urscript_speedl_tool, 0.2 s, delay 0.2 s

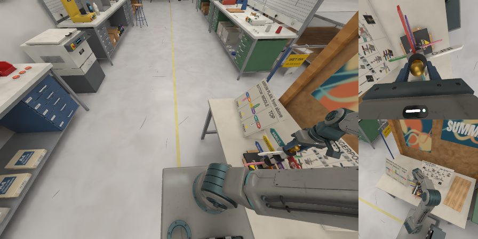R 548 540 237, -1 100 1, -99 -1 17, 45. Base. Camera 834, 0 80 61, 100 0 0

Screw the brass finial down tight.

speedl(in_tool([0.000, 0.002, 0.000, 0.00, 0.04, -2.04]), a=5)
rq_move(150)
set_base([0.000, 0.000, 0.00])
